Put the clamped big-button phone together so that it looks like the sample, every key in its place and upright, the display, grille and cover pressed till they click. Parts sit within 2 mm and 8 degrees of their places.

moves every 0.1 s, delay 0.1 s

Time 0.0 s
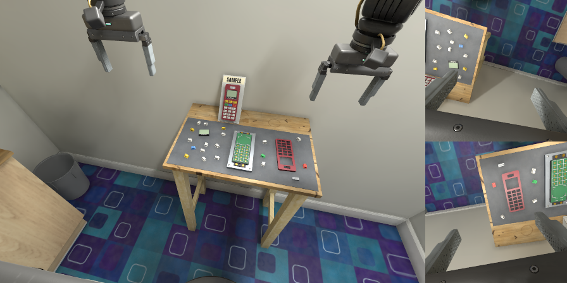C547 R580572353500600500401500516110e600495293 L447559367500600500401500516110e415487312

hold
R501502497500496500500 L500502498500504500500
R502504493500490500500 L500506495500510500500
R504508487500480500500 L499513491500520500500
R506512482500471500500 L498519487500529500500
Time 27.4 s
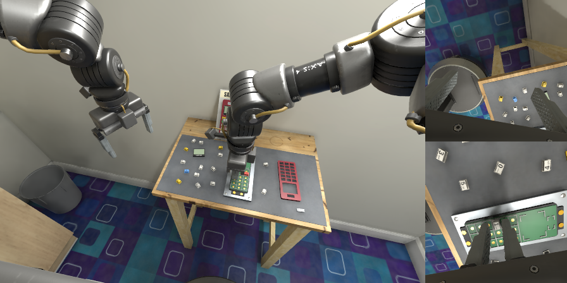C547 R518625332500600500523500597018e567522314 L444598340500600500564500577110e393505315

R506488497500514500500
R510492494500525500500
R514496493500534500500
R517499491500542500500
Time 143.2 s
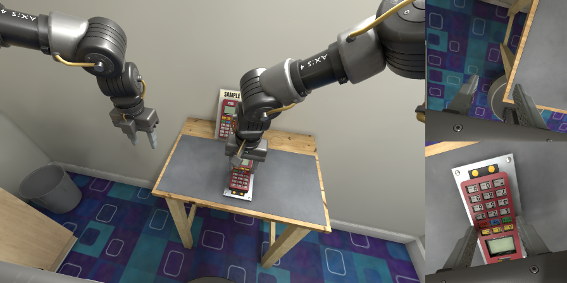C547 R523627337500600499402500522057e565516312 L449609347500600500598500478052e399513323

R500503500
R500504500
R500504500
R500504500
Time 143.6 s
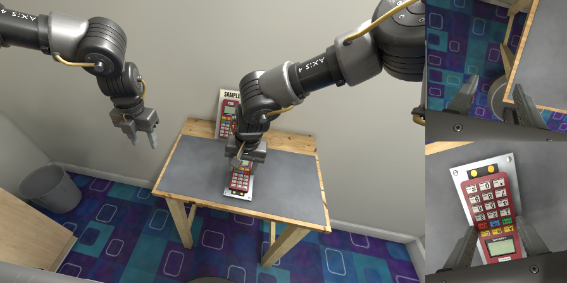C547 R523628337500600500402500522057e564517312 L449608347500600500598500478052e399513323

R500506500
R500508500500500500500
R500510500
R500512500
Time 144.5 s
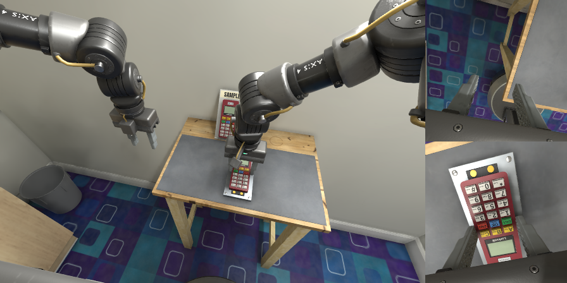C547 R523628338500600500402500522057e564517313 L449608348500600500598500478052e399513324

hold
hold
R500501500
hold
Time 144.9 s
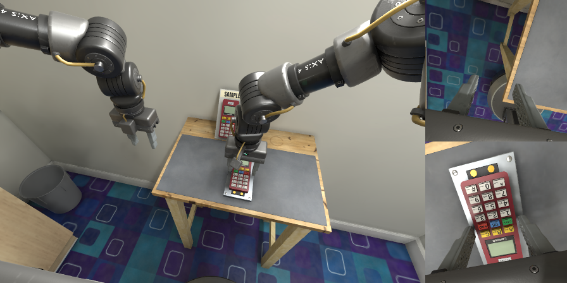C547 R524628337500600500402500522070e564517312 L449608347500600500597500478052e399513323

R500494500
R500490500
R500485500
R501484499
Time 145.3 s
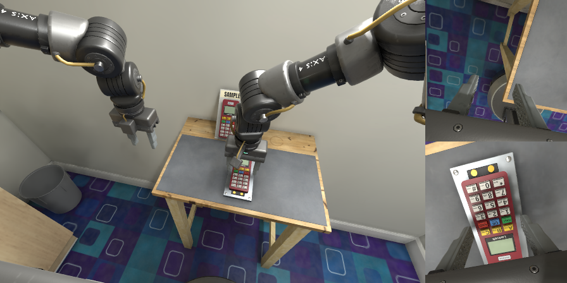C547 R523626337500600500402500522070e565514311 L449608347500600500598500478052e399513323

R507486497
R514487494
R525484490
R534478488e530476486
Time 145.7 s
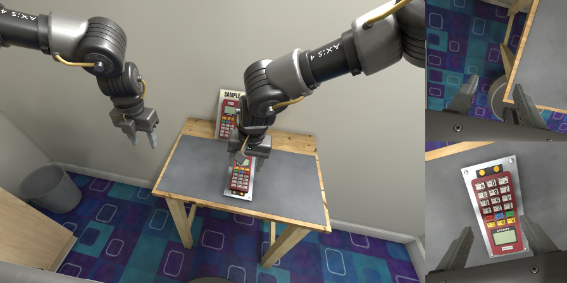C547 R527620335500600500402500522070e570509309 L449609347500600500598500478052e399513323

R541473485e537472481
R545470482e541471477
R547469481499500500500
R547470482e549482473
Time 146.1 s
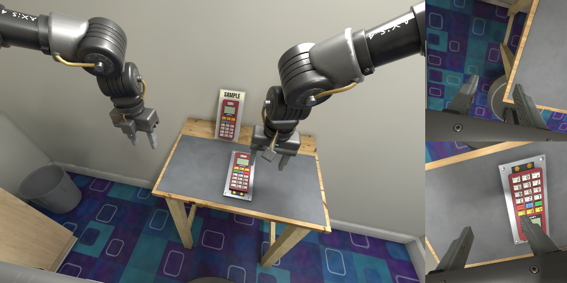C547 R544610329500600501402500522070e586498300 L449609347500600500598500478052e399513323

R543472484e547487473
R538476486e536486473
R530481488e512475472
R522486491e490467473
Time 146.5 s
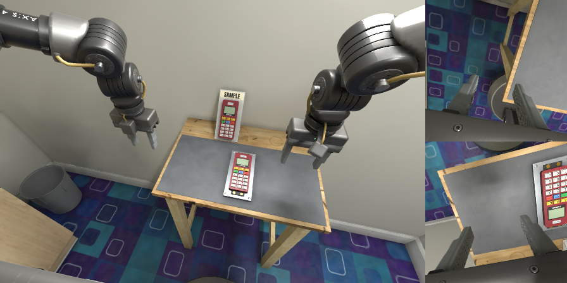C547 R560599323500600500402500522070e600491288 L449609347500600500598500478052e398513323

R514489494e482470479
R509493496e486480487
R505497498e493491494
Re497497498
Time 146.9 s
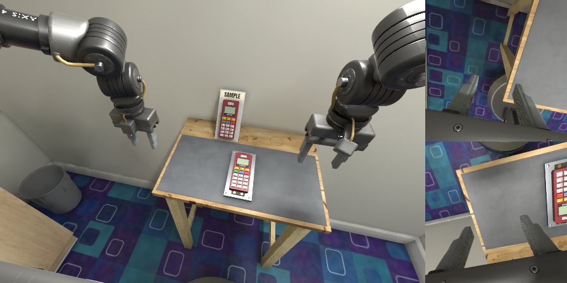C547 R566595321500600500402500522070e596483283 L449609348500600500598500478052e399513323

hold
hold
hold
hold
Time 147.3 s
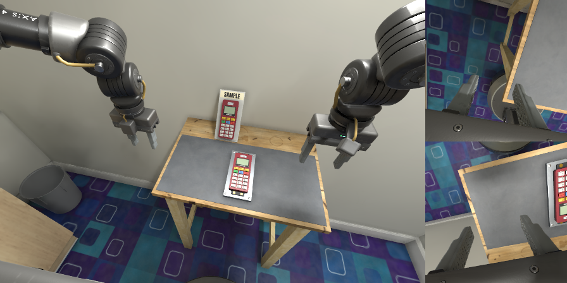C547 R566595321500600500402500522070e595482282 L449609347500600500598500478052e399513323

hold
hold
hold
hold
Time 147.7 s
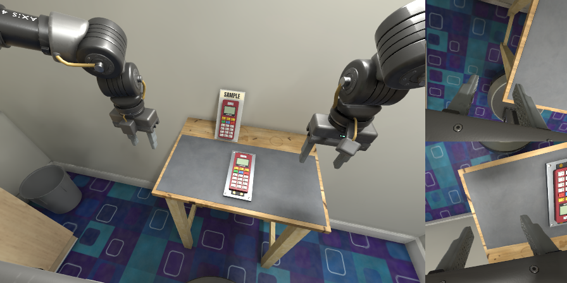C547 R566595321500600500402500522070e595482282 L449609347500600500598500478052e399513323

hold
hold
hold
hold
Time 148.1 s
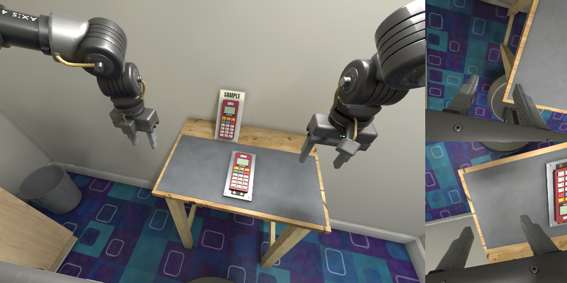C547 R566595321500600500402500522070e595482282 L449609347500600500598500478052e399513323

done
